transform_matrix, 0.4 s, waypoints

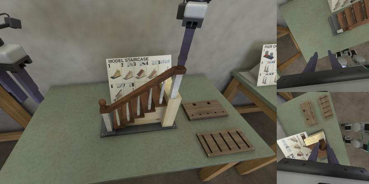R 563 -103 1148, 0 0 -100, -97 26 0, 30. L 389 379 1077, 0 0 -100, 1 -100 0, 45. Base. Head 6 43. Camera 152 9 1359, 73 8 -68, 11 -99 0
right matrix: -0.258 -0.966 0.001 0.563 -0.966 0.258 -0.002 -0.103 0.002 -0.001 -1.000 1.148; gripper: 0.030
left matrix: 1.000 0.009 0.004 0.389 0.009 -1.000 0.003 0.379 0.004 -0.003 -1.000 1.077; gripper: 0.045
base: 0.000 0.000 0.000
head: 0.106 0.752

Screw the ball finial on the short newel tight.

right matrix: -0.522 -0.853 0.000 0.563 -0.853 0.522 -0.002 -0.103 0.002 -0.001 -1.000 1.149; gripper: 0.040
left matrix: 1.000 0.009 0.004 0.389 0.009 -1.000 0.002 0.379 0.004 -0.002 -1.000 1.077
head: 0.105 0.755
